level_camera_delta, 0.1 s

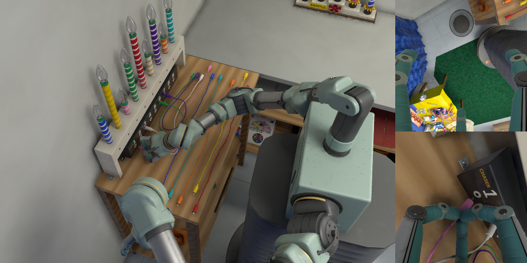R -229 1271 818, -65 72 26, -2 -35 94, 1, tips 0 -9 133, 5 3 130, -8 6 133. L -122 940 332, 0 100 0, 27 0 96, 142, tips 0 82 147, 71 -41 147, -71 -41 147. Base. Camera 1303, -2 82 58, 100 3 0

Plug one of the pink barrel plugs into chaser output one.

R500500500500500500499t500506496i496498498m508494494 L500500500500500500500 B500500500
